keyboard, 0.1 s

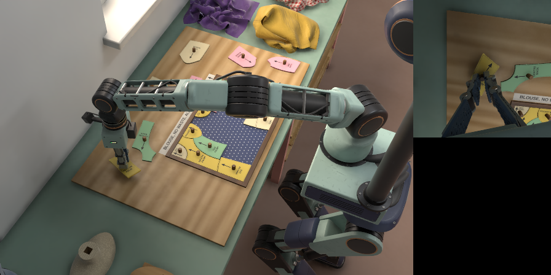R -238 1150 785, -1 100 0, 5 0 100, 11. Base. Camera 1220, 0 80 60, 100 0 0

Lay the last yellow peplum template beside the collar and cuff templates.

> d27 w10 q2 x11
